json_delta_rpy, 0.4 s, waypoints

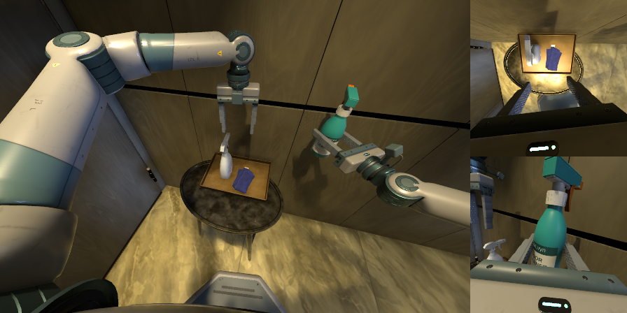R 618 -267 965, 90 44 0, 44 -90 -1, 66. L 622 44 949, 0 0 -100, 0 -100 0, 95. Base. Head 6 46. Camera 136 5 1305, 69 7 -72, 10 -100 0

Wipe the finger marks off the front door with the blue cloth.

{"right": {"position": {"x": 0.1, "y": 0.5, "z": 0.8}, "grip": 0.44}, "left": {"position": {"x": 0.0, "y": 0.3, "z": 0.0}, "rotation": {"roll": -0.1, "pitch": 0.0, "yaw": 0.0}}, "base": {"forward": 0.0, "left": 0.0, "turn_left": -2.6}}
